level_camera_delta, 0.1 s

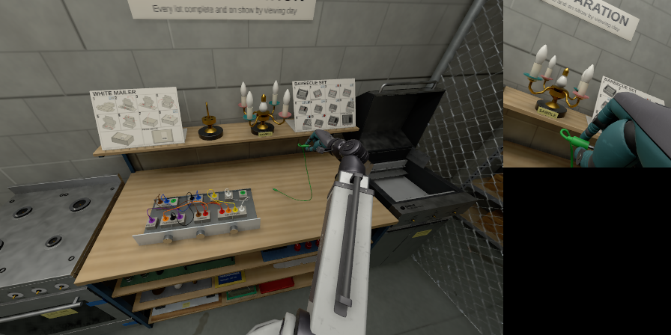R 245 404 677, -36 77 53, 4 -55 83, 0, tips 14 36 122, 17 58 122, 7 33 70, -8 29 64, -17 31 56. Base. Camera 825, 0 61 79, 100 0 0

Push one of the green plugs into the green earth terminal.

R530538487496500501500t502511496i501491497m500500500r500500499l500500501 B500500500
